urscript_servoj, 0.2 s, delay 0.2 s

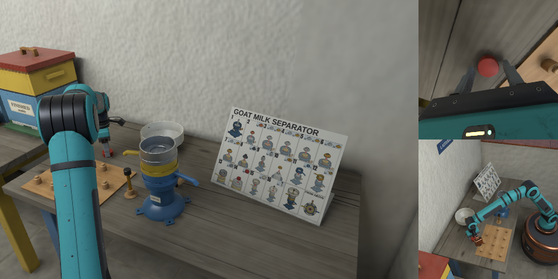R joints -38 31 82 0 67 -95, 744 541 18, 0 0 -100, -72 -69 0, 62. Camera -103 -332 724, 79 35 -50, 41 -91 0
servoj([-0.6707, 0.5408, 1.4288, -0.0021, 1.1678, -1.6658])
rq_move(111)

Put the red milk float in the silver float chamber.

servoj([-0.6704, 0.5426, 1.4334, -0.0018, 1.1606, -1.6664])
